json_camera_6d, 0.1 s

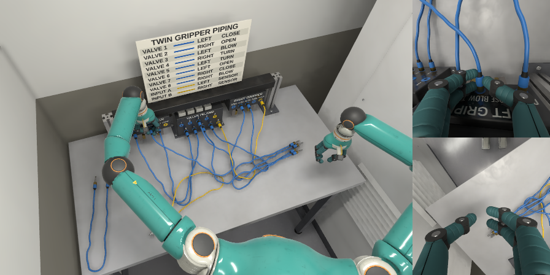R 448 78 1089, -2 59 81, -99 -14 7, 15, tips 0 -16 146, 12 16 146, -12 16 147. L -237 -25 1231, 10 52 85, -97 25 -4, 6, tips 0 10 144, 12 -13 146, -12 -13 146. Base. Camera 1128, 2 -58 -82
{"right": {"position": [0.448, 0.078, 1.089], "rotation": [-0.153, 0.799, -0.582, -0.988, -0.138, 0.071], "gripper": 0.015, "thumb": [0.000, -0.016, 0.146], "index": [0.012, 0.016, 0.146], "middle": [-0.012, 0.016, 0.147]}, "left": {"position": [-0.237, -0.025, 1.231], "rotation": [0.235, 0.815, -0.529, -0.967, 0.250, -0.045], "gripper": 0.006, "thumb": [0.000, 0.010, 0.144], "index": [0.012, -0.013, 0.146], "middle": [-0.012, -0.013, 0.146]}, "base": [0.000, 0.000, 0.000]}

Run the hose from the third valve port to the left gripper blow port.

{"right": {"position": [0.447, 0.078, 1.090], "rotation": [-0.153, 0.799, -0.582, -0.988, -0.137, 0.072], "gripper": 0.015, "thumb": [0.000, -0.017, 0.146], "index": [0.012, 0.017, 0.147], "middle": [-0.012, 0.016, 0.147]}, "left": {"position": [-0.237, -0.025, 1.231], "rotation": [0.237, 0.816, -0.527, -0.967, 0.251, -0.045], "gripper": 0.012, "thumb": [0.000, 0.017, 0.146], "index": [0.012, -0.016, 0.146], "middle": [-0.012, -0.015, 0.146]}, "base": [0.000, 0.000, 0.000]}
